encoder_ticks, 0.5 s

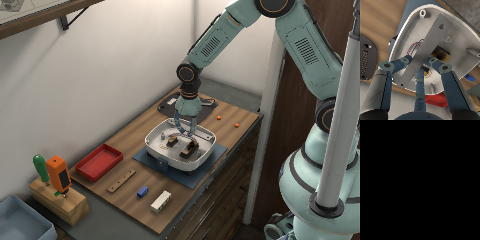R joints -13 25 114 -2 34 -75, 431 106 113, 1 1 -100, 0 100 1, 26, tips 0 -28 150, 15 10 151, -15 10 150. Torso joints 299. Base. Camera -89 901 892, 45 -65 -61, -82 -57 0
1897,2336,3343,2028,2433,1191,26,0,-28,150,15,10,151,-15,10,150,299,0,0,2048

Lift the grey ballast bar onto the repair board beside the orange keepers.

2108,2285,3432,2087,2395,937,11,0,-18,147,12,5,149,-12,3,148,299,0,0,2048
